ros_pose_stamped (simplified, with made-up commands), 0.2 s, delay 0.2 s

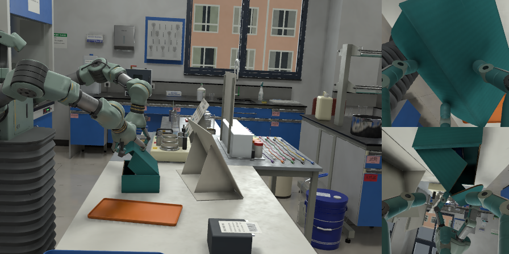R 567 -115 1053, 25 77 -59, -85 46 24, 65, tips 0 -40 142, 36 20 142, -35 20 143. L 544 14 1014, -15 -1 -99, 98 8 -15, 90, tips 0 53 147, 46 -26 147, -46 -27 147. Base. Camera 704 -1581 1389, 6 98 -17, 100 -5 5
right_pose: {position: {x: 0.5669, y: -0.1151, z: 1.0530}, orientation: {x: -0.408, y: 0.792, z: 0.319, w: 0.322}}
right_gripper: {position: 0.0650}
right_thumb: {thumb_x: 0.0000, thumb_y: -0.0398, thumb_z: 0.1420}
right_index: {index_x: 0.0355, index_y: 0.0204, index_z: 0.1425}
right_middle: {middle_x: -0.0354, middle_y: 0.0203, middle_z: 0.1425}
left_pose: {position: {x: 0.5440, y: 0.0136, z: 1.0135}, orientation: {x: -0.676, y: -0.733, z: 0.057, w: 0.051}}
left_gripper: {position: 0.0901}
left_thumb: {thumb_x: 0.0000, thumb_y: 0.0531, thumb_z: 0.1465}
left_index: {index_x: 0.0458, index_y: -0.0264, index_z: 0.1468}
left_middle: {middle_x: -0.0462, middle_y: -0.0266, middle_z: 0.1467}
base: {forward: 0.0000, left: 0.0000, turn_left: 0.000}

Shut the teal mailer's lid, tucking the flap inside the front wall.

right_pose: {position: {x: 0.5953, y: -0.1433, z: 0.9569}, orientation: {x: -0.532, y: 0.783, z: 0.200, w: 0.253}}
right_gripper: {position: 0.0740}
right_thumb: {thumb_x: 0.0000, thumb_y: -0.0451, thumb_z: 0.1464}
right_index: {index_x: 0.0382, index_y: 0.0216, index_z: 0.1460}
right_middle: {middle_x: -0.0393, middle_y: 0.0227, middle_z: 0.1465}
left_pose: {position: {x: 0.5440, y: 0.0137, z: 1.0130}, orientation: {x: -0.676, y: -0.733, z: 0.058, w: 0.051}}
left_gripper: {position: 0.0897}
left_thumb: {thumb_x: 0.0000, thumb_y: 0.0534, thumb_z: 0.1463}
left_index: {index_x: 0.0459, index_y: -0.0256, index_z: 0.1471}
left_middle: {middle_x: -0.0465, middle_y: -0.0267, middle_z: 0.1467}
base: {forward: -0.0002, left: 0.0000, turn_left: 0.000}
